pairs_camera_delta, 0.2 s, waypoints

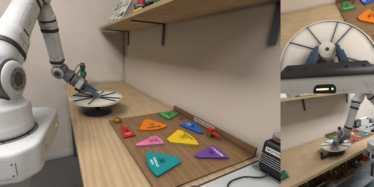R -255 -3 974, 76 53 38, 28 26 -92, 47. Camera 374, 3 -97 -26

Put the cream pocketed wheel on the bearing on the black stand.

position x=+0 y=+2 z=+1 rotation rx=+0.0 ry=+0.0 rz=-0.1 grip=-10
